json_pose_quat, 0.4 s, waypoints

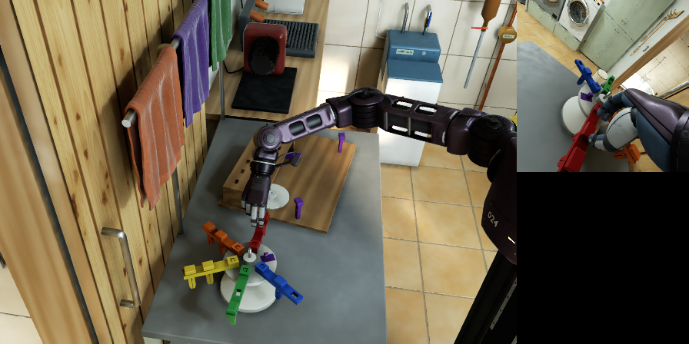R 550 -316 158, 2 7 -100, 52 85 7, 31, tips 13 18 104, 20 61 105, 5 61 106, -9 34 55, -18 33 50. Base. Camera 829 564 1093, -22 -73 -65, -96 28 2
{"arm": {"position": [0.550, -0.316, 0.158], "rotation": [0.002, 0.269, 0.962, 0.035], "gripper": 0.031, "thumb": [0.013, 0.018, 0.104], "index": [0.020, 0.061, 0.105], "middle": [0.005, 0.061, 0.106], "ring": [-0.009, 0.034, 0.055], "little": [-0.018, 0.033, 0.050]}, "base": [0.000, 0.000, 0.000]}

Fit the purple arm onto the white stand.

{"arm": {"thumb": [0.013, 0.017, 0.105], "index": [0.020, 0.060, 0.105], "middle": [0.005, 0.060, 0.105], "little": [-0.017, 0.032, 0.050]}, "base": [0.000, 0.000, -0.098]}
